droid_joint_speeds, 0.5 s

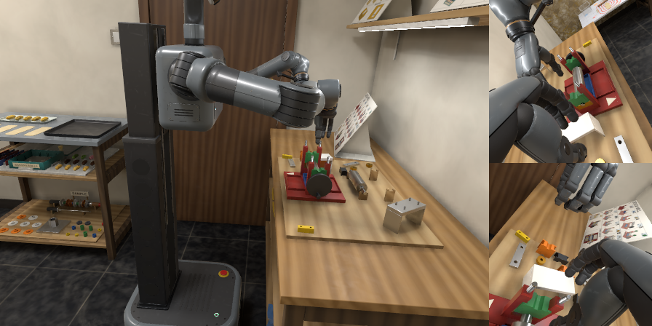R joints 72 42 -72 111 76 -48 8, 497 106 940, 0 5 -100, 24 97 5, 59, tips 17 9 124, 27 84 125, 6 83 125, -16 82 121. L joints 4 64 11 128 100 -87 -34, 435 270 987, 0 0 -100, -27 96 0, 30, tips 17 -23 123, 26 -70 125, 6 -70 125, -15 -70 121. Torso joints 626. Base. Camera 272 -1068 1283, -4 93 -37, 100 6 4

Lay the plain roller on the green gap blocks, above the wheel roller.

[-0.17, -0.13, -0.07, -0.20, -0.89, -0.22, 1.20, 0.37, 0.000, 0.004, 0.000, 0.000, 0.000, 0.000, 0.000, 0.000, 0.000, 0.000, 0.000, 0.000, 0.00, 0.00, 0.00, 0.00, 0.00, 0.00, 0.00, 0.68, 0.000, 0.000, 0.000, 0.000, 0.000, 0.000, 0.000, 0.000, 0.000, 0.000, 0.000, 0.000, 0.000, 0.000, 0.000, 0.000]
